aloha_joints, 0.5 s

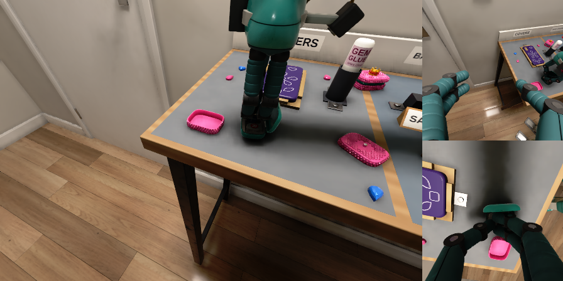R joints 70 43 -61 107 -106 95 89, 413 -96 33, 0 0 -100, -97 25 0, 0, tips 0 -4 144, 12 7 146, -12 7 146. L joints 54 75 -28 114 -90 57 -88, 518 195 248, 52 -56 -64, -73 -68 1, 75, tips 0 46 146, 12 -45 147, -12 -45 147. Torso joints 483. Base. Head -6 45. Camera 189 -8 192, 71 -7 -70, -10 -99 0
[0.949, 1.308, -0.483, 1.988, -1.573, 0.993, -1.537, 0.59, 0.000, 0.046, 0.146, 0.012, -0.045, 0.147, -0.012, -0.045, 0.147, 1.220, 0.743, -1.057, 1.860, -1.842, 1.661, 1.547, 0.00, 0.000, -0.004, 0.144, 0.012, 0.007, 0.146, -0.012, 0.007, 0.146, 0.483, 0.000, 0.000, 0.000, -0.101, 0.781]

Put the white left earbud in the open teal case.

[0.949, 1.309, -0.482, 1.988, -1.573, 0.993, -1.537, 0.60, 0.000, 0.046, 0.146, 0.012, -0.046, 0.147, -0.012, -0.046, 0.147, 1.259, 0.758, -1.024, 1.882, -1.790, 1.703, 1.565, 0.29, 0.000, -0.030, 0.145, 0.012, 0.029, 0.146, -0.012, 0.029, 0.146, 0.484, 0.000, 0.000, 0.000, -0.099, 0.780]
